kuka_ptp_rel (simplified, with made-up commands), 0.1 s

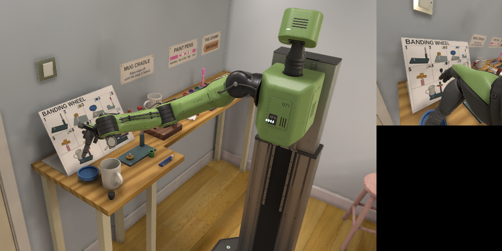R joints 18 54 82 -110 124, 406 -659 144, 20 -41 -89, -75 -65 12, 96, tips 15 -13 123, 23 105 124, 6 106 126, -10 41 66. Torso joints 684. Base. Camera 1210 293 892, -76 -45 -47, -54 84 5

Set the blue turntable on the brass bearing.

PTP_REL {A1 2.28, A2 -1.27, A3 -3.36, A4 -0.38, A5 -2.22}
